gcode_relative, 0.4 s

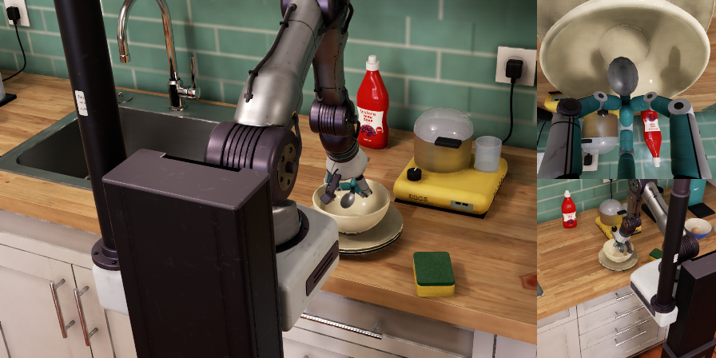R 484 29 102, 49 3 -87, 46 84 29, 4, tips 0 -14 112, 10 6 112, -1 1 108. Camera -749 -479 874, 76 43 -49, 46 -89 -7

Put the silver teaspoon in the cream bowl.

G91 G1 X1.4 Y1.4 Z-34.0 A0.1 B-1.7 C0.0 S0.0
